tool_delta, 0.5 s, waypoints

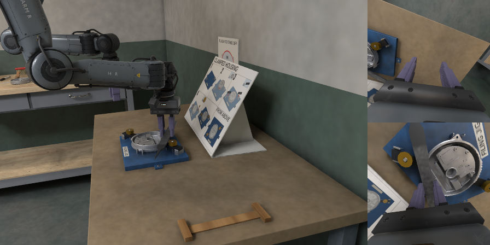R -74 375 956, 0 100 1, -99 0 15, 24. L -293 290 1168, 0 100 0, -39 0 92, 60. Base. Camera 431, -2 34 94, 100 5 0

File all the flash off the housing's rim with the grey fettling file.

R498502497500501501477 L500500499
